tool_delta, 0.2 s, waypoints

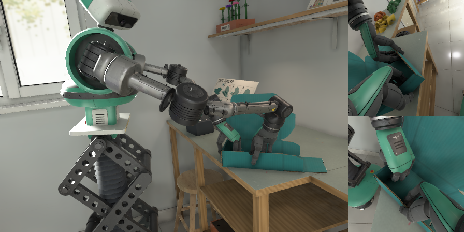R 256 393 853, -33 90 -29, 5 32 94, 0, tips 19 39 124, 20 53 126, 5 52 123, -12 45 119, -27 48 109. L 173 402 941, -18 98 11, -84 -21 50, 10, tips 19 -32 123, 22 -59 123, 5 -56 121, -13 -60 121, -27 -63 109. Base. Camera 422, -2 23 97, 100 9 0

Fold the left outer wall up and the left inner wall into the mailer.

R500504510503501500500t502539478i498476488m500492496r500500500l500500500 L499498496509500500504t498501500i499494501m499495502r500497500l500499500 B500500500
